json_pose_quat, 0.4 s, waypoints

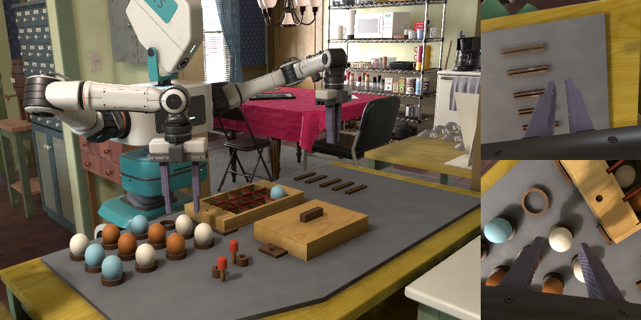R 456 -273 87, 0 0 -100, 76 65 0, 55. L 471 360 137, 0 0 -100, 9 100 0, 16. Base. Camera 1308 -964 494, -66 70 -26, 73 68 -3
{"right": {"position": [0.456, -0.273, 0.087], "rotation": [0.001, 0.421, 0.907, 0.000], "gripper": 0.055}, "left": {"position": [0.471, 0.360, 0.137], "rotation": [0.001, 0.044, 0.999, 0.001], "gripper": 0.016}, "base": [0.000, 0.000, 0.000]}

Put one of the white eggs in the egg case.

{"right": {"position": [0.457, -0.273, 0.056], "rotation": [0.001, 0.424, 0.906, 0.000]}}
